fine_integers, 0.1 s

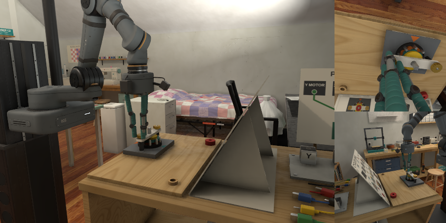R 478 -9 89, 0 0 -100, -80 60 0, 25. Base. Camera 891 -716 330, -40 90 -20, 92 40 -2
47795,-881,8938,-13980,28122,-29,2492,0,0,0

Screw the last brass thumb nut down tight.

47924,-699,8938,-9931,29799,105,1512,-15,0,1
